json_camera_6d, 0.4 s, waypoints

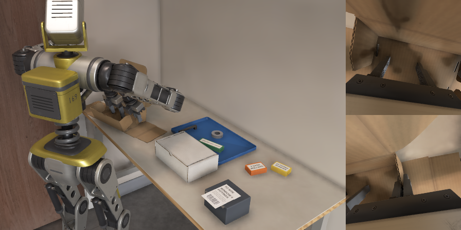R -174 22 1775, 24 70 67, 76 30 -58, 3. L -298 -9 1866, 15 78 61, 75 31 -58, 70. Base. Camera 865, 1 -89 -46
{"right": {"position": [-0.174, 0.022, 1.775], "rotation": [0.610, -0.645, 0.460, 0.756, 0.301, -0.581], "gripper": 0.003}, "left": {"position": [-0.298, -0.009, 1.866], "rotation": [0.642, -0.545, 0.539, 0.751, 0.306, -0.585], "gripper": 0.070}, "base": [0.000, 0.000, 0.000]}

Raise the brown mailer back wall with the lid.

{"right": {"position": [-0.173, 0.044, 1.792], "rotation": [0.605, -0.633, 0.483, 0.766, 0.298, -0.569], "gripper": 0.004}, "left": {"position": [-0.299, 0.003, 1.873], "rotation": [0.639, -0.540, 0.548, 0.755, 0.304, -0.581], "gripper": 0.070}, "base": [0.000, 0.000, 0.000]}
